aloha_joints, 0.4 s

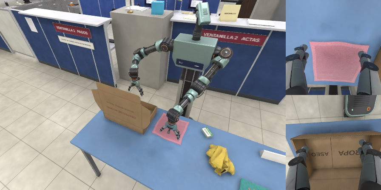R joints -12 62 119 60 -92 -65, 370 -415 183, -1 0 -100, 0 100 0, 126, tips 0 -75 146, 12 74 147, -12 74 147. L joints 46 -20 37 -14 -85 106, 611 32 98, -1 0 -100, 0 -100 0, 126, tips 0 75 145, 12 -74 147, -12 -74 147. Torso joints 829. Base. Camera 1292 166 1122, -65 -35 -67, -46 89 -2
[0.809, -0.348, 0.639, -0.237, -1.482, 1.850, 1.00, 0.000, 0.075, 0.145, 0.012, -0.074, 0.147, -0.012, -0.074, 0.147, -0.211, 1.081, 2.070, 1.041, -1.608, -1.134, 1.00, 0.000, -0.075, 0.146, 0.012, 0.074, 0.147, -0.012, 0.074, 0.147, 0.829, 0.000, 0.000, 0.000]

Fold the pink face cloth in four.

[0.821, -0.351, 0.617, -0.238, -1.472, 1.857, 1.00, 0.000, 0.075, 0.145, 0.012, -0.074, 0.147, -0.012, -0.074, 0.147, -0.211, 1.081, 2.061, 1.043, -1.602, -1.142, 1.00, 0.000, -0.075, 0.146, 0.012, 0.074, 0.147, -0.012, 0.074, 0.147, 0.829, 0.002, -0.003, 0.009]
